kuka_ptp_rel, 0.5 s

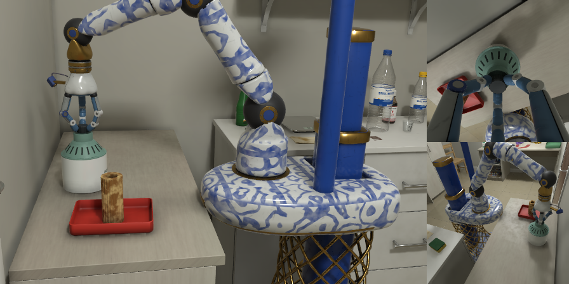R joints 4 27 -14 87 7 66 128, 540 -122 960, 1 0 -100, -84 -54 -1, 26, tips 0 -21 146, 18 10 146, -18 10 146. Torso joints 465. Camera 433 1185 1310, -19 -94 -29, -98 19 3

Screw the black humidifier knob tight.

PTP_REL {A1 -4.96, A2 0.59, A3 -7.06, A4 0.13, A5 3.75, A6 0.36, A7 30.76}
GRIP(10.8)
